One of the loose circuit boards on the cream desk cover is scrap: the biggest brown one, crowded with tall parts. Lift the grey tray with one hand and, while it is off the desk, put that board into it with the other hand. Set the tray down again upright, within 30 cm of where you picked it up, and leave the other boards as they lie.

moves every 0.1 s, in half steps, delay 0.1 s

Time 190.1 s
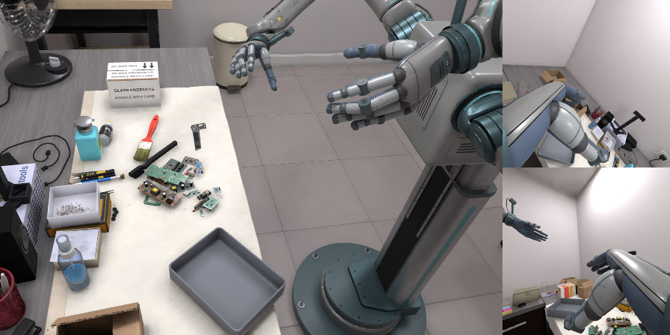C543 R521628465526541412439437453093t515490622i521603619m504605623r487605619l472601598e583588563 L541568373415539537535488593093t515510622i521397619m504395623r487394619l472398598e638601330

hold
Re503512507
Re507532516
Re511542521
Re510544518
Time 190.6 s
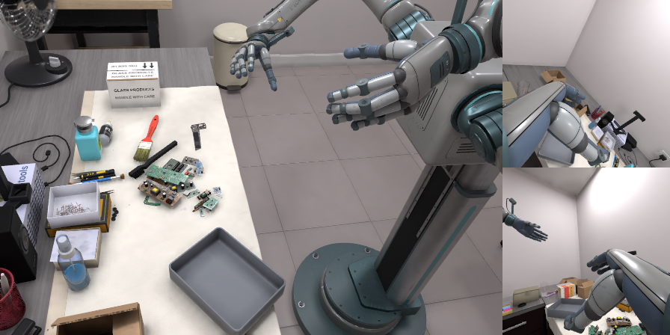C543 R521627465526541412439436453093t515490622i521603619m504605623r487605619l472601598e583591564 L541568373415538537535488593093t515510622i521397619m504395623r487394619l472398598e638601330

Re510542515
Re507536511
R500500500e507532509
Re508534510
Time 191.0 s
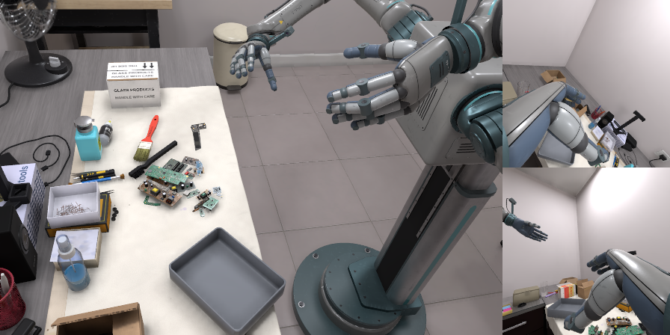C543 R521627465526541412439436453093t515490622i521603619m504605623r487605619l472601598e585599568 L541568373415538537535488593093t515510622i521397619m504395623r487394619l472398598e638601330

Re508530510
Re504524505
R500502500e504524505
Re504524505
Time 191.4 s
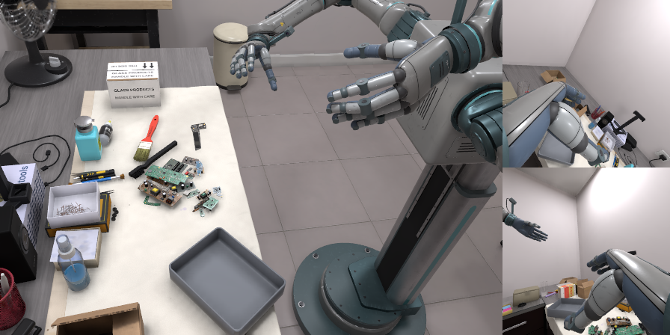C543 R521628465526541412439436453093t515490622i521603619m504605623r487605619l472601598e587606569 L541568373415539537535488593093t515510622i521397619m504395623r487394619l472398598e639601330

hold
R499502497501502498500e501512503 L499504502498500499500t500489500i500509503m500511500r500511500l500507504
R492504493504506498500e501508503 L497516501494502494500t500488500i500511503m500512500r500512500l500508504
R486510489506510494500e498502499 L493530500491504488500t500489500i500511503m500512500r500511500l500509504
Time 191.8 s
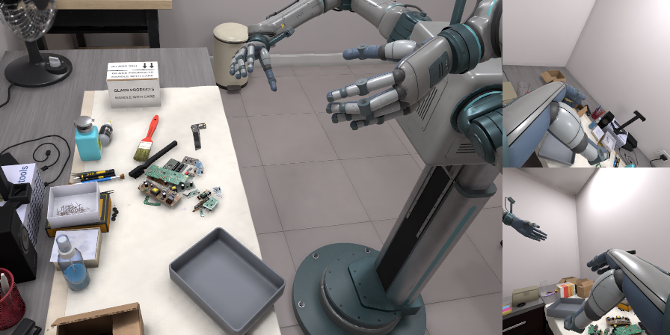C543 R520628464525541412438437453093t515490622i521603619m504605623r487605619l472601598e587609570 L541569373416540537535489593089t515505622i521401620m504400623r488400620l472402600e638601330

R479514480510516492500e492500498 L488544500487504483500t500489500i500511502m500511500r500510499l501509504
R473520475512522491500 L486556501483504478500t500488500i500510501m500512500r500511500
R468524472513524489500 L484562500480504474500m500512500r500511500l500506502
R465524469513526489500 L483566501479506473500t500493500i500505500m500505500r500505500l500508502
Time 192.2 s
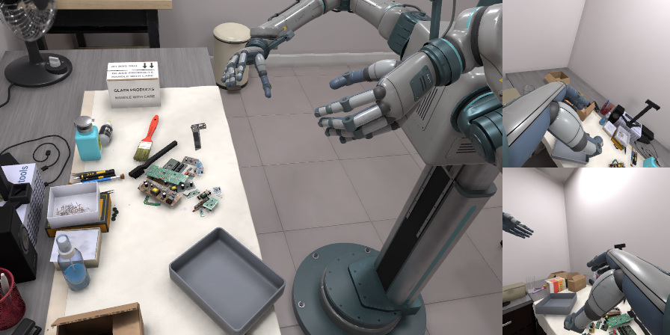C543 R515632460516546413428445457093t515490622i521603619m504605623r487605619l472602598e586610569 L539579373424555534537494593060t515490622i521415623m504415623r488414619l473412605e637601330

R465524469513526489500 L483566501478506475500t500495500i500505500m500504500r500505500l500503501
R466524468514526488500 L483568501479506473500t500502500i500503500l500504501
R466524468514528488500 L485568502479506473500t501487498i500511500m500507499
R465524469514528488500 L482568503479506473500t500499500i500501500m500501500
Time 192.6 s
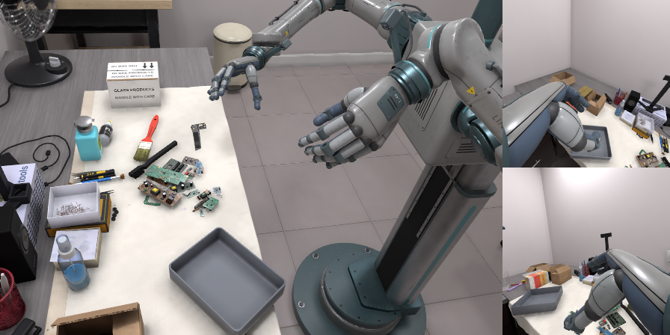C543 R507637453504554416416456467093t515490622i521603619m504605623r487605619l472602598e581608566 L535595373438574526540501592051t515486622i521420623m504421623r488420620l472417606e634599330

R465524469516528489500 L482568503479506473500t500496499i500503500m500501500
R463522468516528489500 L482568503479506473500t499504500i500496500m500497500
R463524468514526488500 L483570501479506473500
R463524468514526488500 L483570501478506475500
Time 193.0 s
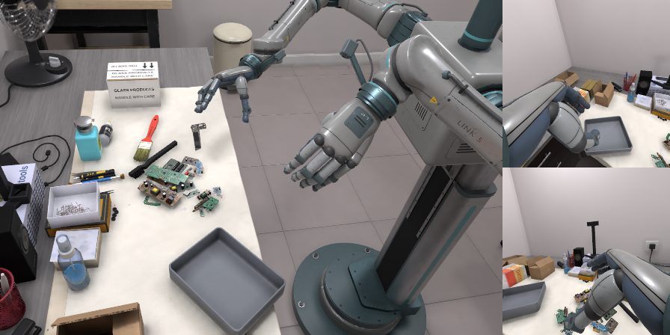C543 R498643446493563423408467481093t515490622i521603619m504605623r487605619l472602598e573603560 L532610373455588515545508589045t515482622i521422623m504422623r488420620l472419606e629595331

R465524469516526489500 L482568503478506475500
R464522467515528490500 L482568503479506473500
R463522468513528489500 L484568504479506473500
R464524467514526488500 L484570504480506474500
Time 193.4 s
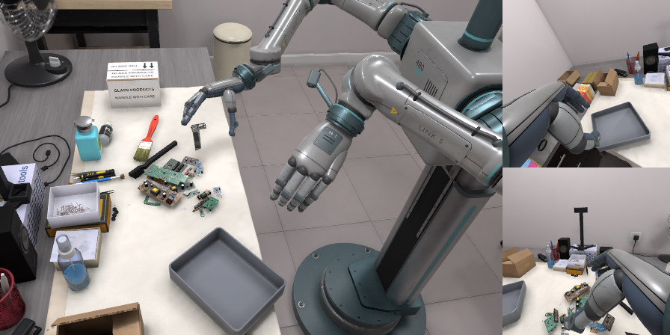C543 R490648440485572432403477497093t515490622i521603619m504605623r487605619l472602598e563597548 L529626373474597501551513585048t515484622i521421623m504421623r488420620l472419606e620590334

R464526467516526489500 L482570503479506476500e444488523
R462532466516526489500 L480574502478506475500e438492526
R458538465513526489500 L480576502479506473500
R457546463513528489500 L481580505479506473500
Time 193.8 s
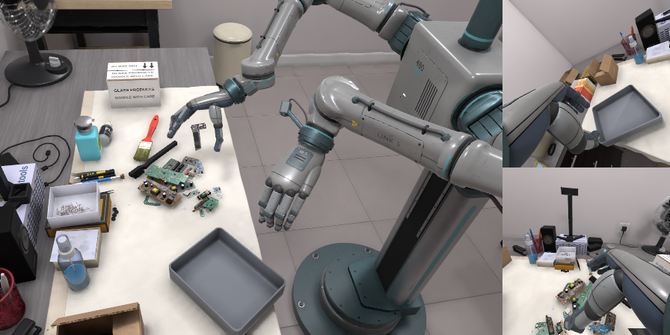C543 R482655433480581444402485514093t515490622i521603619m504605623r487605619l472602598e554592532 L525642373494599486558515580048t515484622i521421623m504421623r488420620l472419606e608586339

R457552463513526489500 L481584505479506476500
R459554464513524489500 L480582502481506477500
R464552467512520491500 L482576503483506478500
R472544474509516493500 L485562502486504485500
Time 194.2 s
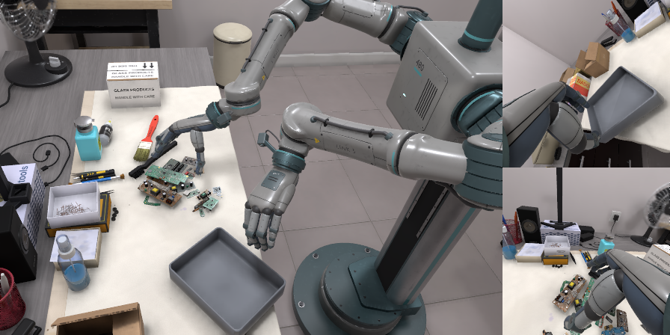C543 R472667425478587457405491531093t515490622i521603619m504605623r487605619l472602598e549595510 L522660373511595471564516575048t515484622i521421623m504421623r488420620l472419606e593586348

R480532483507512497500 L489546503490502489500
R487518490 L495526501494502494500e481516512
L499512502
R499500497500500500500
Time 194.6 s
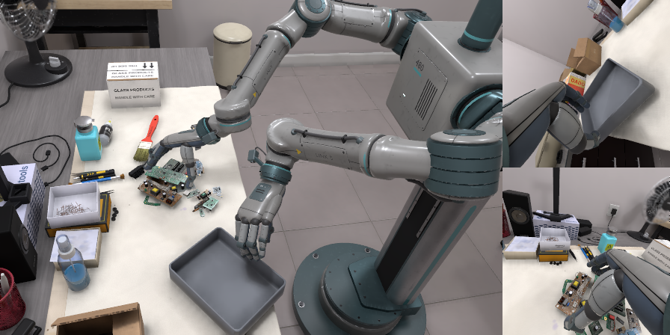C543 R468674422477590462408493538093t515490622i521603619m504605623r487605619l472602598e548600499 L520669373518592464567516573048t515484622i521421623m504421623r488420620l472419606e585589354

L500498500500500500500
hold
hold
Ri501511495m500516495r498513494l497508495
Rm500517494l496506496
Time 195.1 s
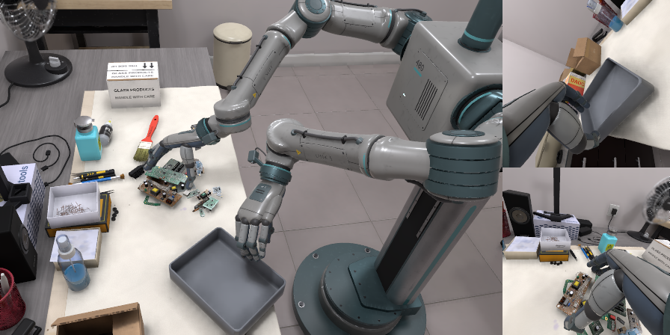C543 R468673422477590462408493538093t515490622i521603619m504605623r487605619l472602598e548600498 L520669374518592464567516573048t515484622i521421623m504421623r488420620l472419606e584590354

Ri501510495m500515495r498512494l495505497
Ri501509495m500508497r499508495l495505496
Rr500507495l496506495
Rr500506496l498505495
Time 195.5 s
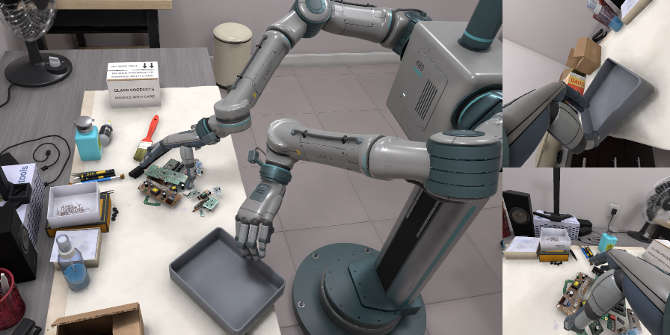C543 R468673422477590462408493538093t515490622i522616613m504623617r485620613l466608594e548600498 L520669374518592464567516573048t515484622i521421623m504421623r488420620l472419606e584590354

Rl499505495
Rl498505494
Rl497507492
Rl498505494
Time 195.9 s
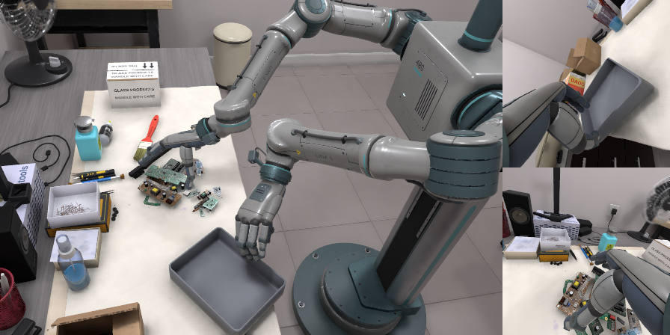C543 R468673422477590462408493538093t515490622i523620611m504625617r485625609l464615587e548600498 L520669374518592464567516573048t515484622i521421623m504421623r488420620l472419606e584590354

hold
hold
R491512495r500502498 L498514503t500495500i500504500m500505500r500505500l500501500
R482524487 L498528508
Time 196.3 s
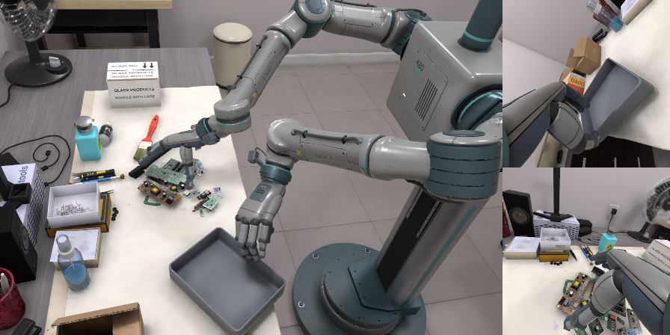C543 R468673422477590462408493538093t515490622i523620611m504625617r485625609l462620581e548600498 L520669373518592464567516573048t515484622i521421623m504421623r488420620l472419606e584590354

R477536479500498500500 L496538507i500505500r500505500
R477540479r499500500 L498544503t500497500i500507500m500505500r500506500l500511501
R487536487500498500500r500499501 L501544503t500497500i500506500r500506500l500514501
R496530495 L501538503i500507500m500504500r500506500l500512501
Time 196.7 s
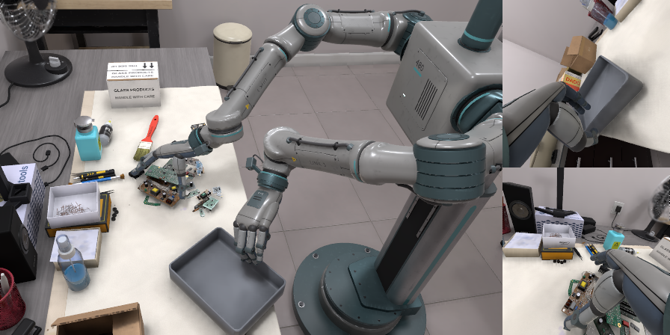C543 R464680418478590462407493537093t515490622i523620611m504625617r485627607l462620581e548608492 L519676375518591464567516573037t515479622i521427623m504426623r488427620l472422607e581594355

R500526500 L502532501t500497500i500507500m500504500r500506500l500507500
R502524501r500501499 L500526500t500497500i500506499m500504500r500506500l500506500
R500512500 L498516499t500496500i500507499m500504500r500506500l500504500
Lt500496500i500505499m500504500r500506500l500504500
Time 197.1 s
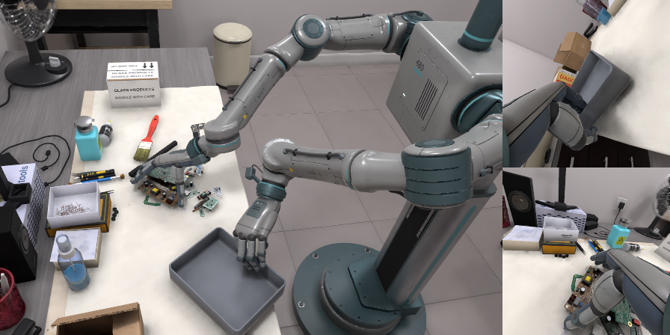C543 R463686418478590461407493536093t515490622i523620611m504625617r485627608l462620581e548612490 L519684375518592464567516573027t515476622i521435623m504432623r488434620l472435608e579597357

Lt500496500i500502500m500504500r500506500l500503500
R501504498 Lt500496500i500501500m500504500r500506500l500503500
Lt500495500i500501500m500504500r500506500l500503500
Ri499494504m500491504r501494504 Lt500495500i500503499m500504500l500503500
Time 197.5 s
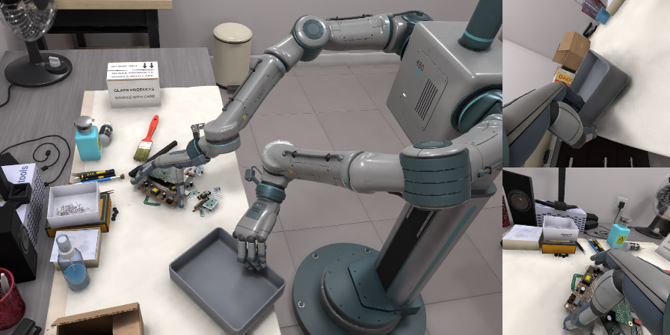C543 R463686418478590461407493536093t516489622i523620611m504625617r485628607l462620581e548612490 L519684375518592464567516573018t515471622i521439622m504436623r488441620l472440608e579598357

Ri499495503r501492505 Lt500495500i500504499m500504500r500500499l500503500
Ri499494503m500491504r501492505 Lt500495500m500505500l500504500
Ri499494503m500491503r500492505 Lt500495500i500498500m500505500r500498500l500504499
Rm500491503r500492504 Lt500495500i500498501m500505500
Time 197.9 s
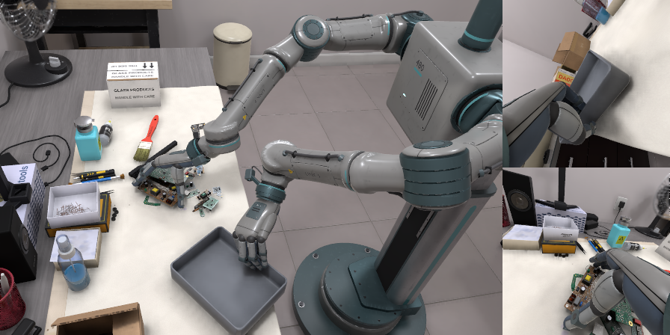C543 R464686418478590461407493536093t516489622i522615614m504616620r486620612l462620581e548612490 L519684375518592464567516573008t515465622i521443621m504442623r488444619l472443607e579598357

Rm500491503r500491504 Lt499500500m500505500l501500500
Ri500497501m500491502r501492504 Lt500501500i500499501m500504500l500496501
Ri500496501m499491502r501491503 Li500502500m500501500
Ri500497502m499491502 Li500504499
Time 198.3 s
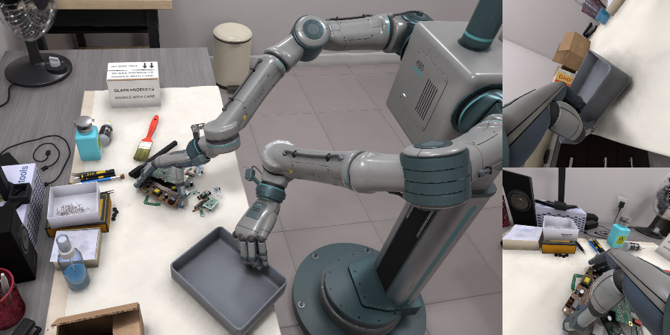C543 R463686418478590461407493536093t516488621i521610616m504609623r486610617l462620581e548612490 L519684375518592464567516573006t515464622i521441622m504446623r487443620l473444607e579598357

Ri500497502m499491502r500497501 Li500505499m500499500
Ri500497502m500491502r500495501 Li500504499
Rr500493502 Li500503499
Rt498505502m500493501r500494502 L500500500t500493498i500501500m500503499r500501499l500501500
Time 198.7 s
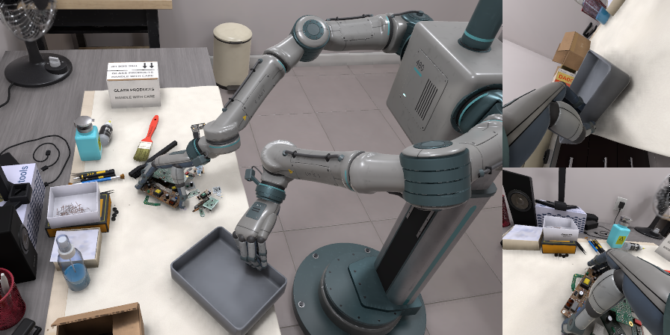C543 R463686418478590461407493536093t517485621i521605618m503605624r487605619l462620581e548612490 L519684375518592464567516573004t515465622i521445621m504446623r487443620l472441608e579598357

Rt498507502m500495501r500497501 Lt501485495i499504499m500505498r500502499l500502500
Rt499508502 Lt502479491i499508497m500507497r500503499
Lt502480491i499510496m501508496
Li500510496m501509496l501502500
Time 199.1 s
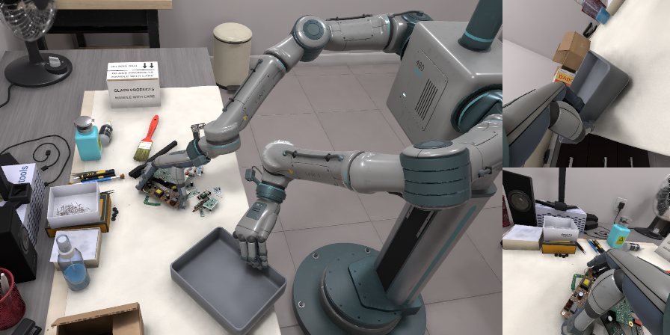C543 R463686418478590462407493536093t516484620i521604619m503604624r487603619l462620581e548612490 L519684375518592464567516573000t515461622i521446621m504446623r487444619l472443608e579598357

hold
hold
Li499510496l500501500
hold
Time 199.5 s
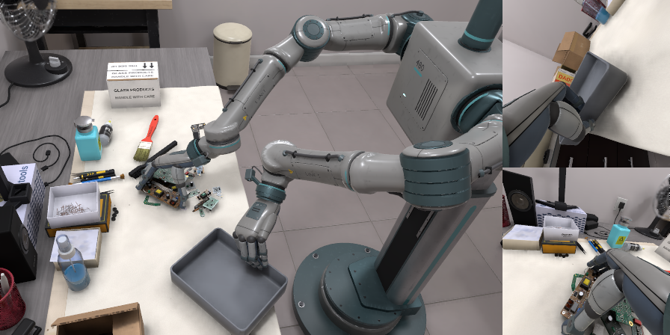C543 R464686417478590461407493536093t516485620i521604619m503604624r487603619l462620581e548612490 L519684375518592464567516573000t515461621i522447621m504447623r487445619l473444607e579598357

hold
hold
hold
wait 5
R500502500 L500498500
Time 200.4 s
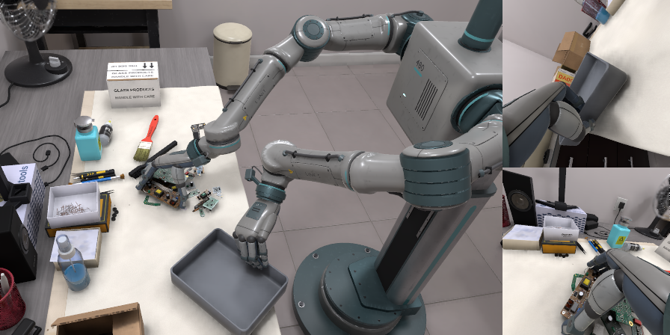C543 R464686417478590462407493536093t516485620i521604619m503604624r487603619l462620581e548612490 L519684375518592464567516573000t515461621i522447621m504447623r487445619l472445607e579598357

R500490500 L500482500
R500476500500500500500 L500462500
R501456498500498500500 L500444500500506500500e520472486
R504442498500496500500 L501438498500512500500e525474482
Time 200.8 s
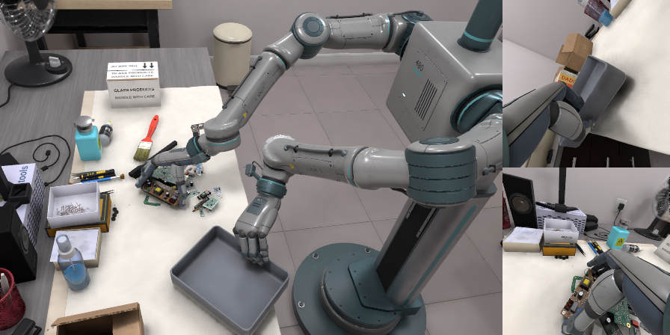C543 R463683417478590462407493536093t516485620i521604619m503604624r486603619l462620581e548611490 L519679375518592464567515572000t516461621i522446621m504447623r487445619l472444607e580595356

R508430495500492500500 L500456496500520500500
R507420492500490500500 L500480493500528500500
R508418491500490500500 L501496491500534500500
R512420488500486500500 L502500492500536500500
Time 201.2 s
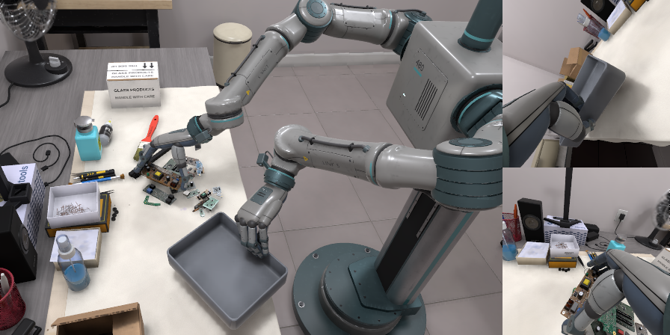C543 R465667416480590460405492530093t516485620i521604619m503604624r486603619l462620581e548602494 L519671374512592462579515560000t516461621i522446621m504447623r487445619l472444607e587591351

R522432478498480499500 L502500492499536502500
R532450470498474499500 L502498492499534502500
R538474464498470499500 L502498492500534500500
R538492460498468499500 L502500492500534500500
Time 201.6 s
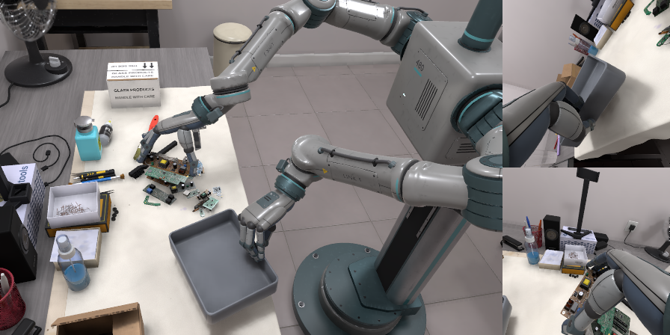C543 R471654411487589457401493515093t516485620i521604619m503604624r486603619l462620581e549594499 L519671372501591460592515536000t516461621i522446621m504447623r487445619l472444607e595592343

R542500457498468499500 L502500492500536500500e554522465
R540500461500470500500 L502498492500536500500e555526467
R540500461500470500500 L502498492502534501500
R541502459498470499500 L502500492502534501500t501482493i498512496r501502499l501501500
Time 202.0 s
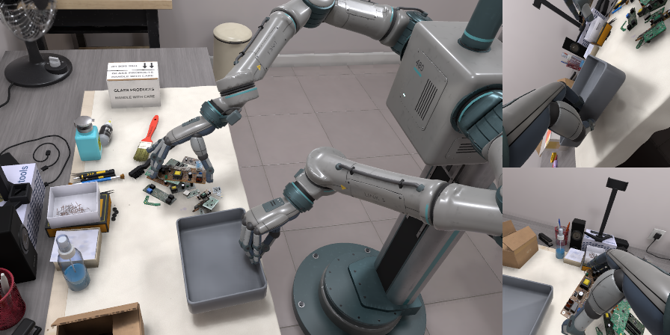C543 R480654402498589455401493491093t516485620i521604619m503604624r486603619l462620581e549594500 L519671370490591461598515510000t516461621i522446621m504447623r487445619l472444607e606596336

R541502459498470499500 L501500491500534500500
R540502461498468499500 L501500491500534500500
R540500461498468499500 L502500489502536501500t502481492i500510496r500501500
R541500459498470499500 L503500490502536501500
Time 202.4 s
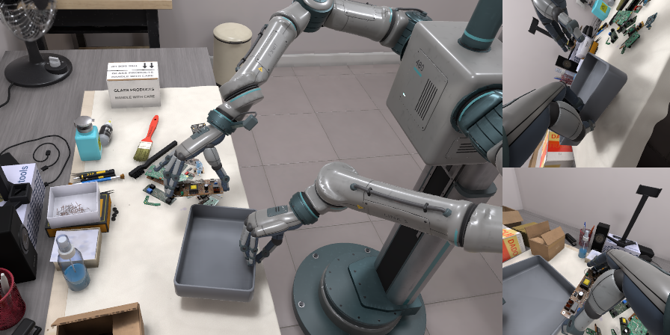C543 R489654393509589455406493468093t516485620i521604619m503604624r486603619l462620581e548597500 L519671369481592465598515484000t515462622i520447620m504447623r488446618l473445607e617600332

R541500459498470499500 L503498490500534500500
R541500459499470502500 L502498489500534500500
R536502463499472502500 L499498490502532501500
R531502467498474499500 L500500496502530501500e516496500
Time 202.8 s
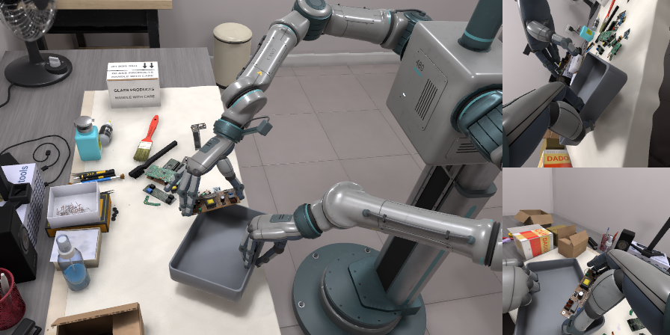C543 R499654384519589457415492447093t516485620i521604619m503604624r486603619l462620581e548601497 L519671367472592471590515459000t515462622i521448620m504447623r488445619l473445607e626604330

R530500469498478499500 L498500499502528501500
R527500474500480500500 L499498497502526501500
R522500478500482500500 L501498491500522500500
R516502484498488499500 L502496489500514500500
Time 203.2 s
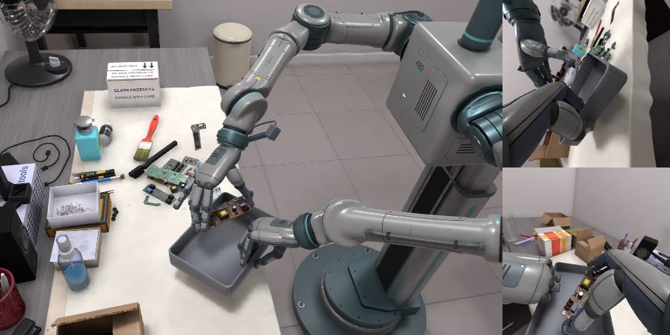C543 R505654378526588461425493434093t516485620i521604619m503604624r486603619l462620581e548606492 L519671366466592478580515442000t515462622i521448620m504447623r488445619l473445607e626597331

R512500488498492499500 L501498494500510500500
R509500493500496500500
hold
hold
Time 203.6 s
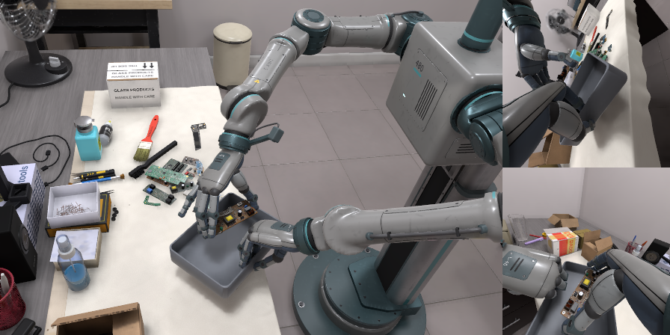C543 R507654376528588462429492430093t516485620i521604619m503604624r486603619l462620581e548608490 L519671365465592480576515437000t515462622i521448620m504447623r488445619l473445607e622583336

L500498500
hold
hold
R504514498
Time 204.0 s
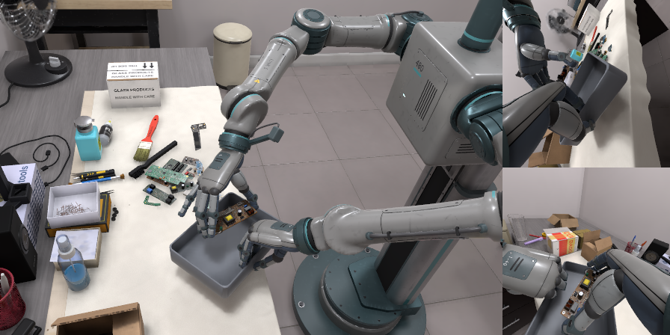C543 R507654376528588462429492430093t516485620i521604619m503604624r486603619l462620581e548608490 L519671365465592480576515437000t515462622i521448620m504447623r488445619l473445607e621583336

R509530493
R516544489500502500500 L500500500502500501500
R518552490500504500500
R514554492
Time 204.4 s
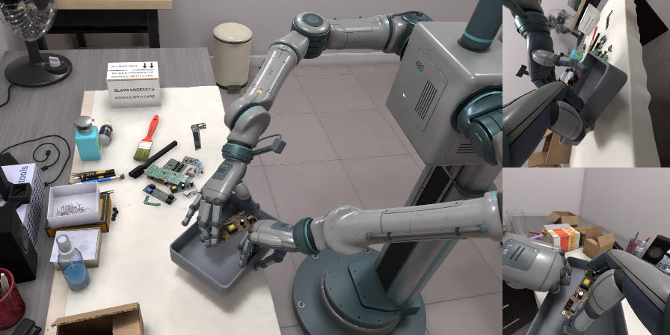C543 R510661374528588461428492431093t516485620i521604619m503604624r486603619l462620581e548610490 L519671365465592480576515437000t515462622i521448620m504447623r488445619l473445607e621583336

R508548495
R504536498
R500524500
R499512502
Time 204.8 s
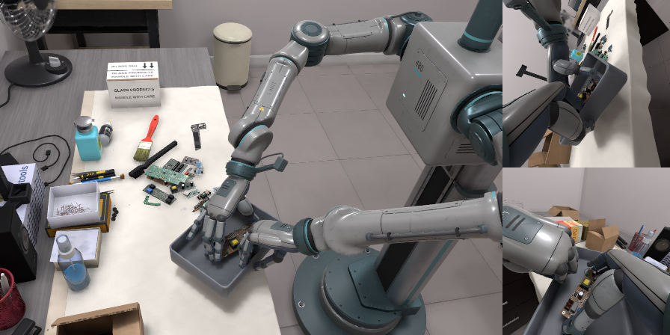C543 R511671373528588461427492432093t516485620i521604619m503604624r486603619l462620581e549615488 L519671365465592480576515437000t515462622i521448620m504447623r488445619l473445607e621583336

hold
R500500500
hold
Rt501500500i501505498m500509498r500504499
Rt501500500i501504498r498509497
Rt499500500i501504498m500509497
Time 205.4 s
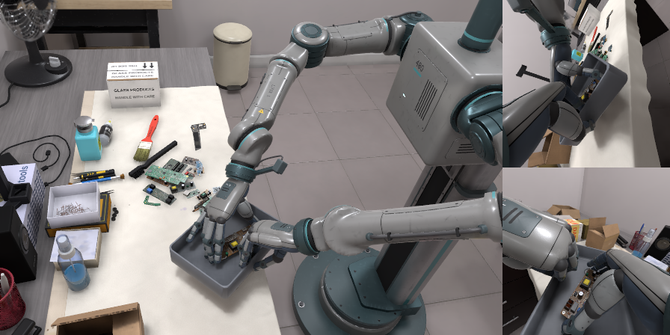C543 R511672373527588461427492432093t517485620i521605619m503606624r486604619l462620581e549616488 L519671365465592480576515437000t515462622i521448620m504447623r488445619l473445607e621583336

Rt499500500i501505498m500509497r498509496
Ri501508496m501509496r500509496
Ri501508496m501509496r500508496
Rm501507497r501507496
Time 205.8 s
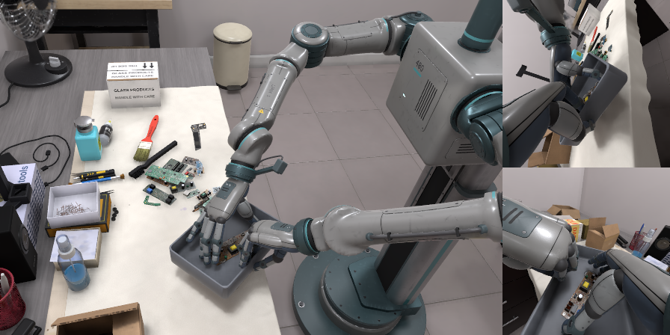C543 R511672373527588461427492432093t516485620i523612615m503618620r484615615l462620581e549616488 L519671365465592480576515437000t515462622i521448620m504447623r488445619l473445607e621583336

Ri500504498r501503498
Ri500504498m500502499r500503498
Rr500503498
Rm500500499r500503498
